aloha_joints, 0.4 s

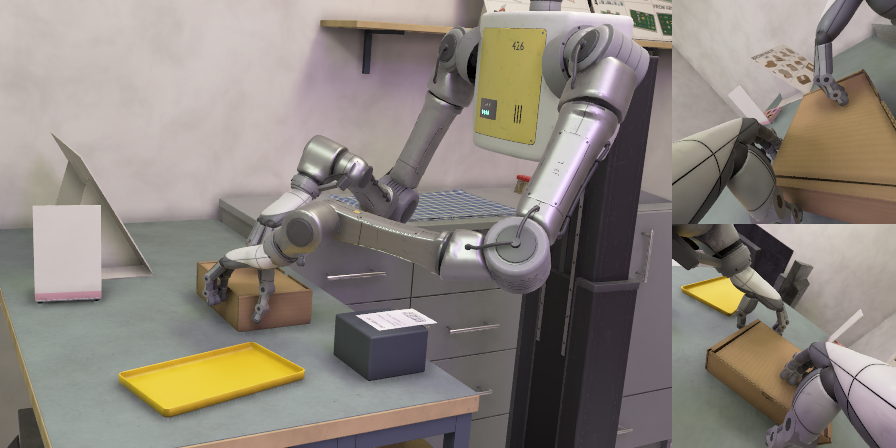R joints 13 18 -36 118 6 -86 37, 536 -112 83, -5 6 -100, 99 17 -4, 69, tips 12 8 134, 25 94 135, 7 93 135, -11 94 131. L joints 30 20 -42 90 39 -47 -2, 660 13 43, 12 -20 -97, -64 73 -23, 69, tips 12 -8 134, 25 -93 135, 7 -94 135, -11 -94 132. Torso joints 861. Base. Camera 1051 1382 522, -38 -90 -22, -93 37 6
[0.522, 0.355, -0.728, 1.570, 0.678, -0.825, -0.029, 0.66, 0.012, -0.008, 0.134, 0.025, -0.093, 0.135, 0.007, -0.094, 0.135, -0.011, -0.094, 0.132, 0.227, 0.318, -0.628, 2.066, 0.100, -1.496, 0.649, 0.66, 0.012, 0.008, 0.134, 0.025, 0.094, 0.135, 0.007, 0.093, 0.135, -0.011, 0.094, 0.131, 0.861, 0.000, 0.000, 0.000]

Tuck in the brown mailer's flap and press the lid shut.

[0.533, 0.373, -0.718, 1.598, 0.692, -0.851, -0.019, 0.67, 0.012, -0.008, 0.133, 0.025, -0.093, 0.135, 0.007, -0.094, 0.135, -0.011, -0.094, 0.132, 0.238, 0.333, -0.609, 2.091, 0.132, -1.532, 0.646, 0.66, 0.012, 0.009, 0.134, 0.025, 0.093, 0.135, 0.006, 0.091, 0.136, -0.011, 0.094, 0.131, 0.861, 0.000, 0.000, 0.000]
